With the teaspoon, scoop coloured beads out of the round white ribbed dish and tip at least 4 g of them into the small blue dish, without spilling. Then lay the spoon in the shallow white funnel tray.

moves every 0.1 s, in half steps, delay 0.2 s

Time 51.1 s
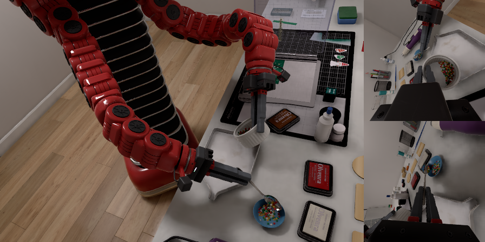C547 R513649327588546486452587485007e425605377 L523636353484556419444562554009e513615451

R495490503520506487500
R495492503514504490500
hold
hold
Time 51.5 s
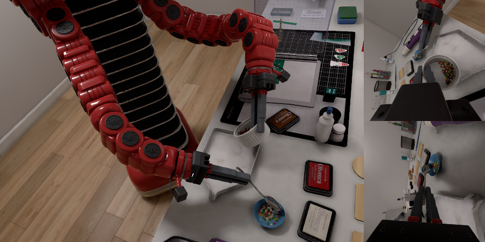C547 R513647326592538489462592502007e422604373 L523636353484556419444562554009e513615451

hold
R495494503
hold
R495494505498500502500 L498494502498500500500
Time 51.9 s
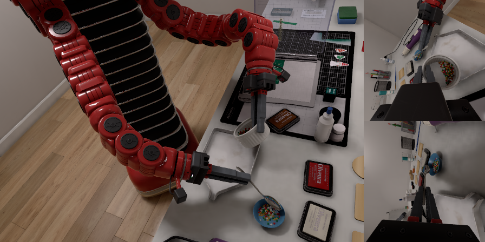C547 R513647327592537489463593504007e422603372 L523636353483556419444562554009e513615451

R493492509495500503500 L495492503497500495500
R490486515487496508500 L495490505491500491500
R484480524478494513500 L491486509486500484500
R474478537475490516500 L488484510481500479500
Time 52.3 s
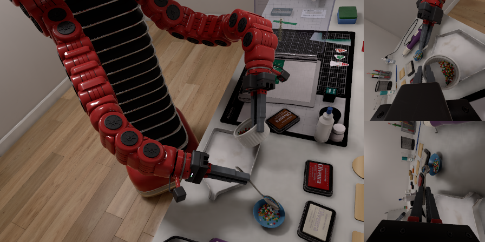C547 R512647327591539489461592503007e422604373 L523636353484555418445564554009e513615451

R466472547477490517500 L486482512479502477500
R454474564486488514500 L486482512478502474500
R443476582498488510500 L484482512476502474500
R435478597511488508500 L482484513478502474500
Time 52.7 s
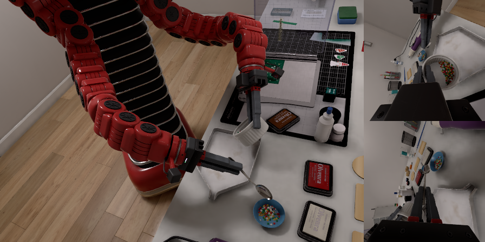C547 R508643333587547487452587488007e418609381 L521633355491547412454576546009e510618457

R429478605517488505500 L484484512477502476500
R429478607519486505500 L488486510483500481500
R429478609521486505500e414504505 L491490507486500486500e490512513
R437480608521486505500 L495490505491500491500e492508511
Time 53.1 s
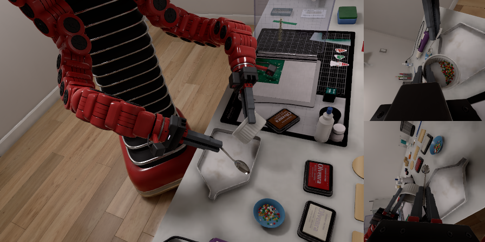C547 R497638349585552493448584488007e402612385 L519631357497536407467588535009e505623464

R454478604521486505500 Le497504504
R483478599521488507500
R516476592521488507500
R541476577521490505500
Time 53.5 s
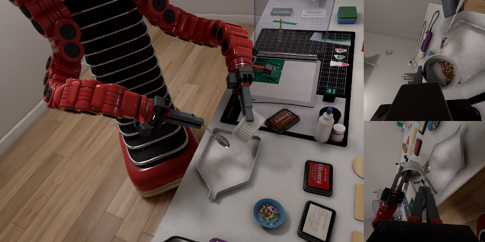C547 R487635368583555505445583494007e388612387 L518630358499532405472591531009e503625467

R552478556524494502500
R550484530529498498500
R542490502533500495500
R536492479538502492500
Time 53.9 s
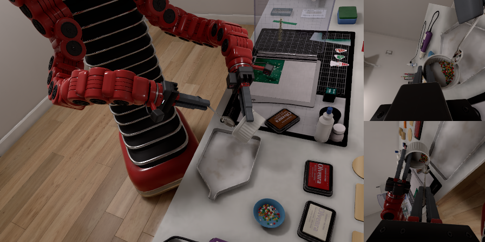C547 R494632381581556517443582503007e394610388 L518631357499532405472591531009e503625467

R533492469540504492500
R530496464537506498500
R527494466532504505500
R522494473518500513500
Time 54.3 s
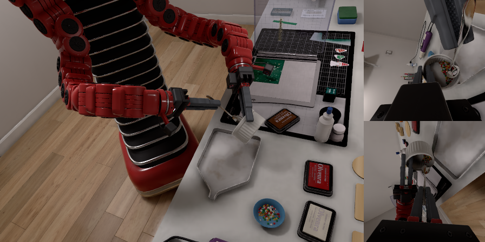C547 R501631377583547530446581523007e403612385 L518631357499532405472591531009e503625467

R515494482501496518500
R507498493484492524500
R504496499473490528500
R501498504469488530500
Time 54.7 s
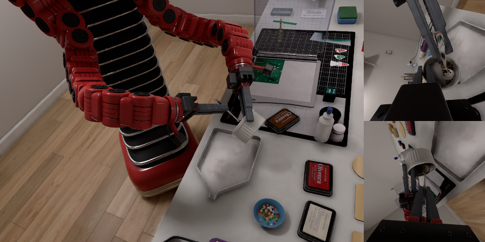C547 R505631373579550535440574530007e413607382 L518631357499532405472591531009e503625467

R499496504469486530500
R499498504468484525500
R495500503466484523500
R495502503464484521500
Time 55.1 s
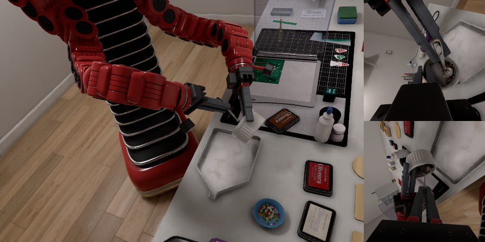C547 R506630373566568530426567512007e422596383 L518631358499532405472591531009e503625467

R493500503465484519500
R495500505464482521500
R495500505464482521500
R495502503464482521500
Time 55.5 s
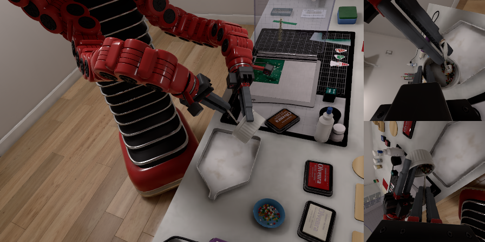C547 R505632374554582520418557490007e429590387 L518631357499532405472591531009e503625467

R491504503465480519500
R489508504465478517500e525494538
R488508502464474513500e516494541
R486506502464474511500e504500537
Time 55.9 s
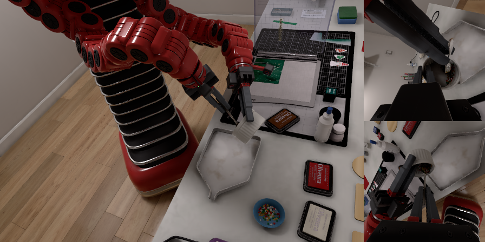C547 R505632374542591507415542469007e436587393 L518631358499532405472591531009e503625467

R486506500464474509500e497508530
R486506500464474509500
R486510500464474511500
R486510500464476509500
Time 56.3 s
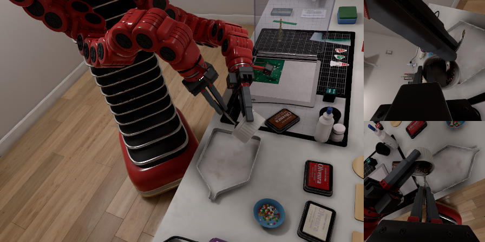C547 R503634374536593492419527448007e436587399 L518630357499532405472591531009e503625467

R488508500463476504500 L498496502
R486512500464476501500
R488514500464474497500
R488514500467476493500
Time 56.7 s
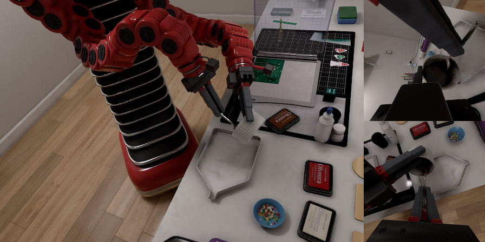C547 R501636374535591476428510432007e434592402 L518631358499532405472591531009e503625467

R491512503469476489500
R491512507476484484500e446546498 L500498500502500502500e500500498
R496504512485492479500e450544498 L502498498505500505500e508494489
R496500516494500475500 L505502495510500512500e515486480
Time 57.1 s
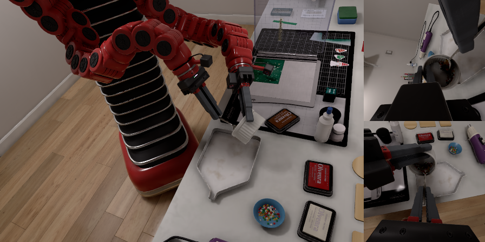C547 R499639374543583463439497421007e425598403 L518631357499532405472591531009e503625467

R492496523496504473500 L507504493517500521500
R484498528496506475500 L512506490522500526500
R473500534491506480500 L514510490526498528500
R466504535486506484500 L514512490526498528500
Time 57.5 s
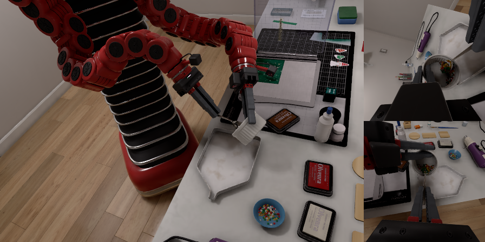C547 R498639377554573459439501421007e416605403 L520632356495538408464585537009e505623464

R464506535484504485500 L514512490526498528500
R469504532486504488500 L511512492522500526500
R476502523491502491500 L509508493517498521500
R486498514495502495500 L503504496512500512500
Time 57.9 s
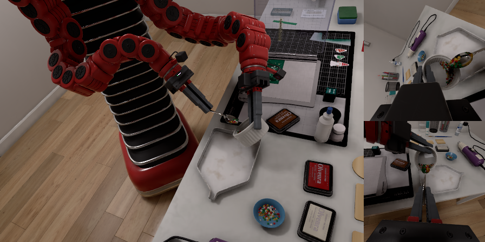C547 R492640383560563451436501423007e406610406 L522635354487551415449570550009e511618456

hold
hold
hold
hold
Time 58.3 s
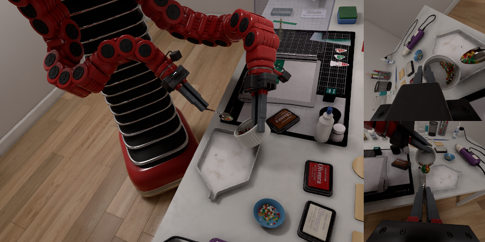C547 R490640385561560448436500424007e402612408 L523636353483555419444563554009e513615451

hold
hold
R495500495
R490502486
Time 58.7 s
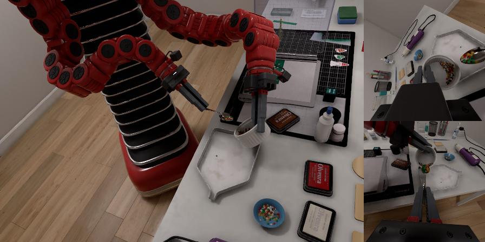C547 R490640385561560448435500424007e402612408 L523636353483555419444563554009e513615451

R480504473498502498500
R473506462498504498500
R468510447498506498500e471518490
R471514439500506500500e475526492
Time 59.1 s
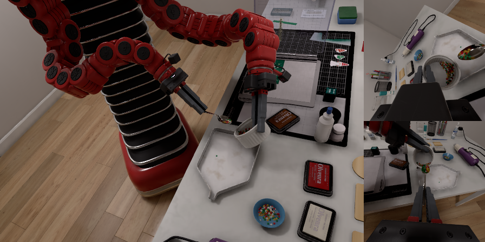C547 R489641382561559448435500424007e400612408 L523636353483555419444563554009e513615451

R482514431500506500500e488522488
R497514427498506498500
R516512423498506498500
R528512419498508498500
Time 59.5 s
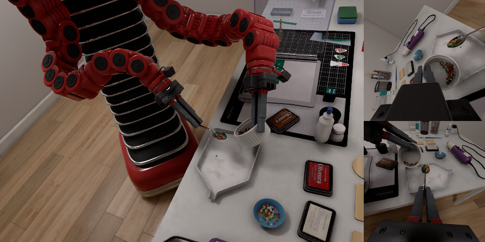C547 R485644371559560446432500426007e396616406 L523636353483555419444563554009e513615451

R541510417
R545512418496506499500
R547512418496506499500
R547508418496508497500
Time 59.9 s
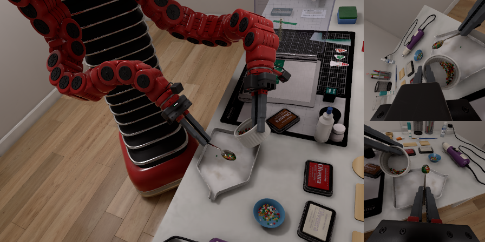C547 R491647356558559444430501429007e401616402 L523636353483555419444563554009e513615451

R545510418
R547508418496506497500
R542510421498508498500
R541510431503508496500
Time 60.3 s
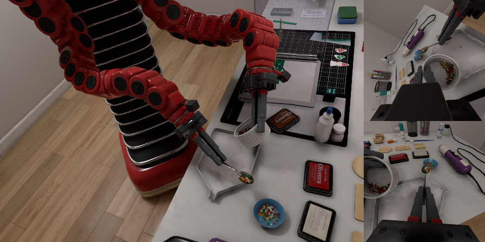C547 R499650340556559442427501431007e414615401 L523636353483555419444563554009e513615451

R536506449509504491500
R530502464516502488500e559462487
R523496483523500481500e536466477
R515494494532500479500e513472468
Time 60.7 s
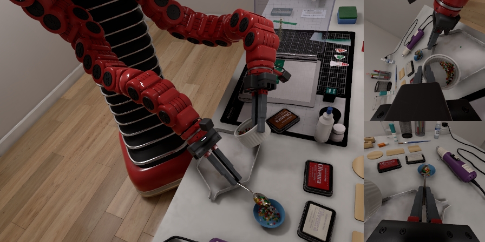C547 R507653328556559442425506434007e429612401 L523636353483555419444563554009e513615451

R512492504536500477500e496486459
R514488504536500475500
R513486506536500473500
R511490506538500473500
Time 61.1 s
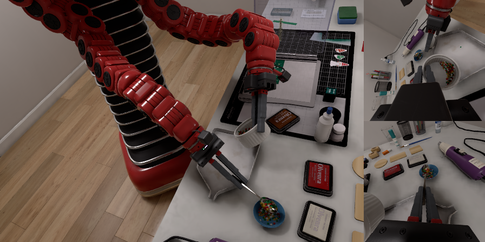C547 R510653326563562453427527437007e433607396 L523636353483555419444563554009e513615451

R507488505538500473500
R506486503538500473500
R503484505538502473500
R500484502538504473500
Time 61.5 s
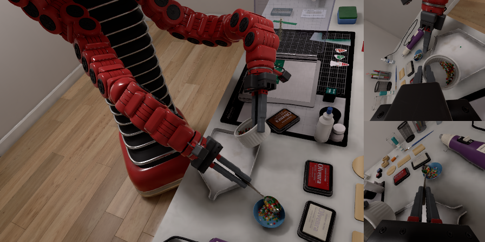C547 R512652327572560467433552447007e431606389 L523636353483555419444563554009e513615451

R497488504538504475500
R496488501538506475500
R496486501536506475500
R496484501536508475500
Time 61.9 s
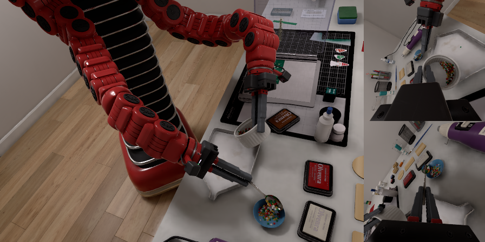C547 R513650327581555479441572464007e428605382 L523636353483555419444563554009e513615451

R496486499538508475500
R496486501538508475500
R496486499534508479500
R495492503529508482500
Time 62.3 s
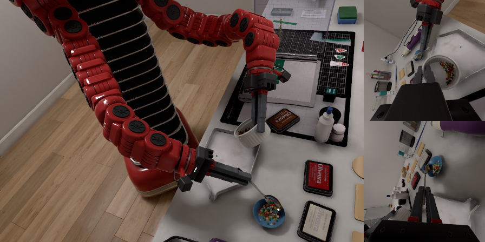C547 R513648327588546486453587485007e425604377 L523636353483555419444563554009e513615451

R496488501520506487500
R494492501513504492500
R495492503507502495500
R495494503
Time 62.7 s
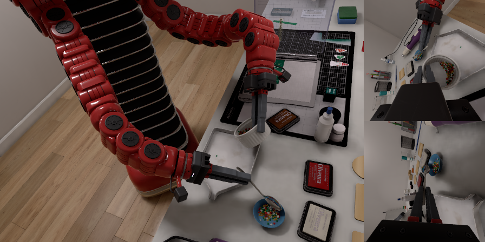C547 R513647326592538489462592502007e423603372 L523636353483555419444563554009e513615451

hold
hold
hold
hold
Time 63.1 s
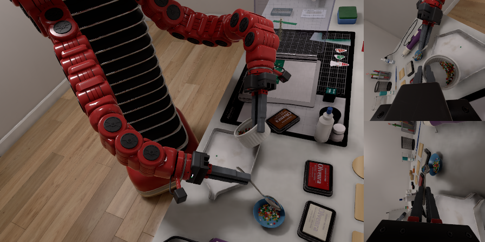C547 R513647326592537489463593504007e422603372 L523636353483555419444563554009e513615451

hold
R495494505e493512503
Re491514505
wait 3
R495492507496498501500 L496494501498500498500
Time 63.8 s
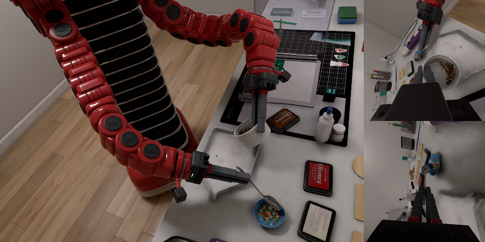C547 R513647327592538489463593504007e421605372 L523636353483555419444563554009e513615451

R490488513491496505500 L493492503495500495500
R485482522480494511500 L493488507490500488500
R477482533473492516500 L490484511485500481500
R469474546475490516500 L488482512479500477500
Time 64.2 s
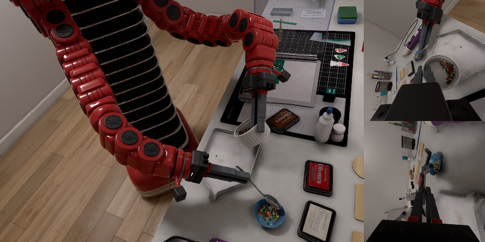C547 R512646327592539489461592502007e421606374 L523636353484555418445564554009e513616451

R458476560481490515500 L484482512477500476500
R446476579496488512500 L484482512478500474500
R437476596507486507500 L484484512478500474500
R429474605516486504500 L484484512478500474500
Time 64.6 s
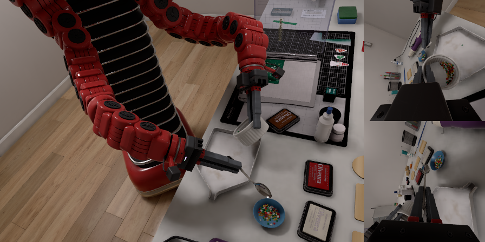C547 R507643334587547487452587487007e415612381 L521633355491547412454576546009e509619458

R425478610521486505500 L484486512479500479500
R427480610523486506500 L486488510484500483500
R431478609523486508500 L491490507490500488500
R451478606521486507500
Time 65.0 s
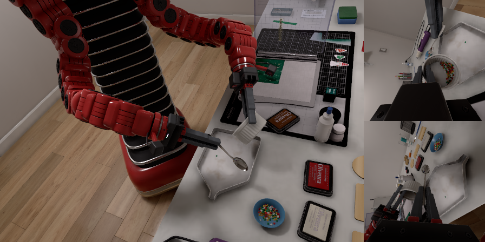C547 R495638352586551495448585488007e399616386 L519631357498536407467588535009e504624465

R479478600521488507500
R516478593521488507500
R542478581521490507500
R556478557524494502500
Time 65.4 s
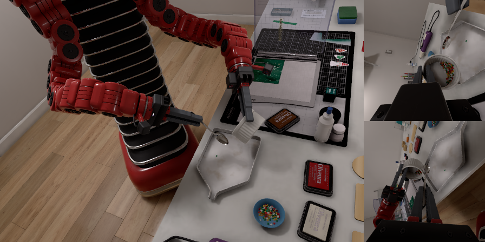C547 R487635370583555507445583495007e389615388 L518630357499532405471591531009e503625467

R552484530529498496500
R543490498535500493500 L498496502498500498500
R536490477540502492500
R532492464541504494500
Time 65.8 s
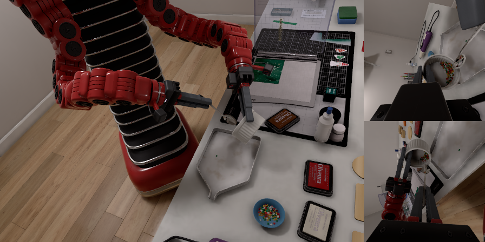C547 R495632381581555519443582505007e398613388 L518631357499532405471591531009e503625466

R530492462539504498500
R527492466527502506500
R522496475514498514500
R512496486494494523500
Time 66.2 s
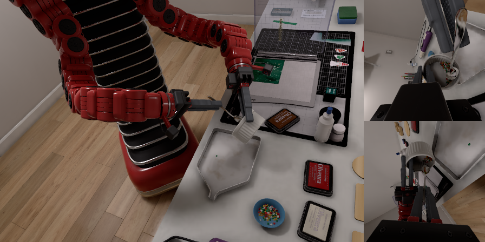C547 R502631376583545532446580526007e407613384 L518630357500532405472591530009e502625467

R507496495480492527500
R502494500471490530500
R500496502469488530500
R500496502467486527500
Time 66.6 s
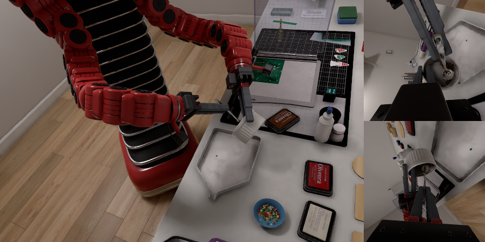C547 R505631373577554535437573526007e416605381 L518631357500532405472591530009e502625467

R497500504466484525500
R495502505464482523500
R495502505462482521500
R495502505462482521500
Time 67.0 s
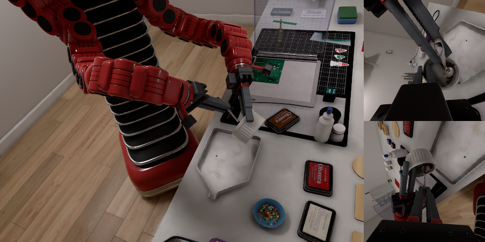C547 R506631373563572528424564506007e424595383 L518631357500532405472591530009e502625467

R495502505462482521500
R495502503462482521500
R493502505462480521500
R489504504463478517500e530480545
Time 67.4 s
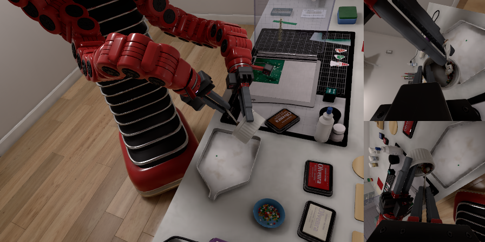C547 R505632374551585516417553484007e431590388 L518630357500532405472591530009e502625467

R488506502464474513500e515484545
R486506500462474510500e508492542
R486506500462474510500
R486508500462474510500
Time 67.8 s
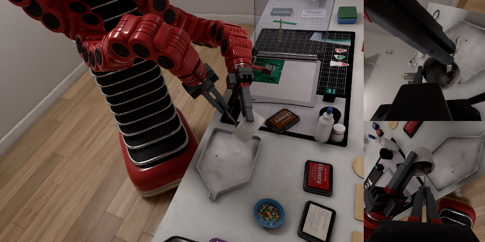C547 R504633375540592503416538462007e436587396 L518631357500532405472591530009e502625467

R484510500462474510500 L498496502500500500500
R486510500462474508500
R486510500463474504500
R486514500464474501500
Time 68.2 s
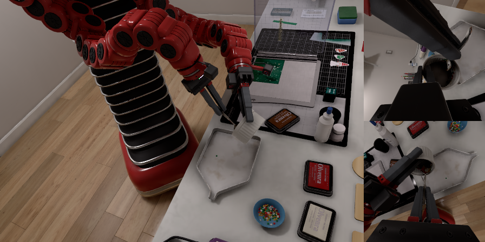C547 R502635374535593487422521441007e435589401 L518631357500532405472591530009e502625467

R486512500464474497500
R488516500465476493500
R491512503468478487500e445546500 L498496502500500500500e500500500
R493512507476486482500e446546498 L500498500503500505500e509492495
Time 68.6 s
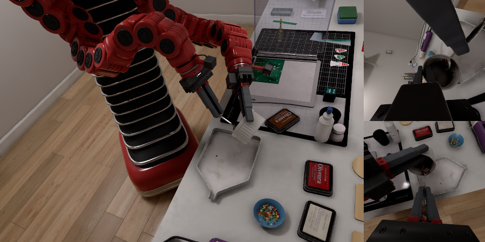C547 R499637374537588471433504426007e429595403 L518630357499532405472591530009e502625467

R498502512485492478500 L502500498509500509500
R495500519494500475500 L507504493515500519500
R490496525498504473500 L509506491521500523500
R479500531494506475500 L514508488522500528500
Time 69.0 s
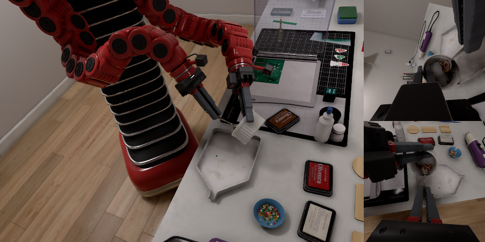C547 R499639375549578461440497420007e419603403 L518631357498534406469590532009e504624466

R469502534489506480500 L514512490524500528500
R464504539486506484500 L514512490526498528500
R466502535486504486500 L512510490524498526500
R473504528488504488500e466526521 L509510493521498523500
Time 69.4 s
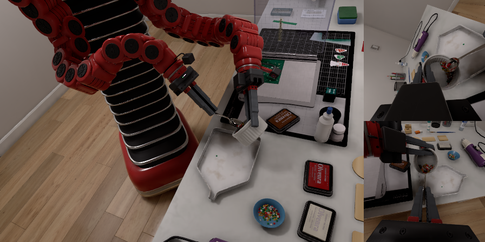C547 R496640380558568455438502422007e409608404 L521634355491545411456578544009e508620459

R481502517491502493500e479526519 L507506495516500517500
R488500510
hold
hold
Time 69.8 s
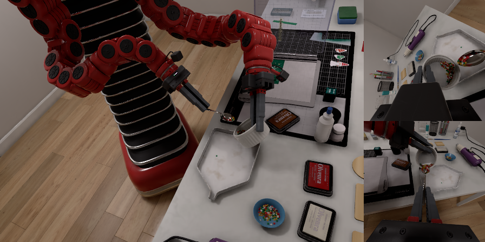C547 R491641385562560449436501423007e402612408 L523636353484554418445564553009e513616452

L498496502500500500500
hold
hold
hold
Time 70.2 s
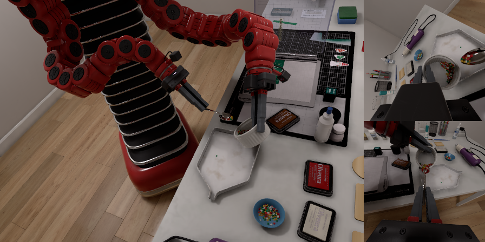C547 R490641385562560449436500423007e402613409 L523636353483555418444563554009e513615451

R498498500
R498498498
hold
R498498500
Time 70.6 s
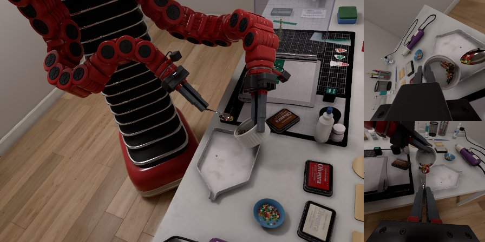C547 R490641385562560449436500423007e402613409 L523636353483555418444563554009e513615451

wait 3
R495498495
R490500488498502498500
R480504475498504498500
R473508462
